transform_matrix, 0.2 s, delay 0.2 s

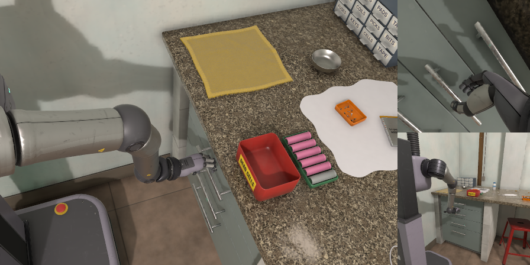R 534 -29 579, 50 0 -86, 86 0 50, 30, tips 13 19 104, 17 61 105, 4 62 105, -10 63 102. Camera 269 -526 1524, 25 54 -81, 94 -34 7
matrix: 0.001 0.865 0.502 0.534 1.000 -0.002 0.000 -0.029 0.001 0.502 -0.865 0.579; gripper: 0.030; thumb: 0.013 0.019 0.104; index: 0.017 0.061 0.105; middle: 0.004 0.062 0.105; ring: -0.010 0.063 0.102

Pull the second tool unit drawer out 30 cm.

matrix: 0.000 0.865 0.502 0.552 1.000 -0.001 0.001 -0.030 0.001 0.502 -0.865 0.557; gripper: 0.034; thumb: 0.013 0.016 0.104; index: 0.017 0.063 0.105; middle: 0.004 0.063 0.105
